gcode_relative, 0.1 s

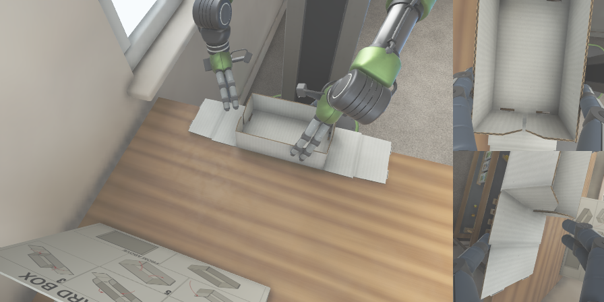R 361 -162 39, 67 41 -62, 53 32 78, 95, tips 0 -57 145, 12 54 147, -12 55 146. L 394 53 57, 3 -37 -93, -100 0 -3, 126, tips 0 78 143, 12 -74 146, -12 -77 145. Base. Camera 871 96 704, -47 -27 -84, -36 93 -10

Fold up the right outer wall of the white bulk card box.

T1 G91 G1 X-0.4 Y0.9 Z5.9 A0.9 B-0.9 C4.0 S93.2
T2 G91 G1 X-0.2 Y0.3 Z0.0 A0.0 B0.0 C0.0 S122.5
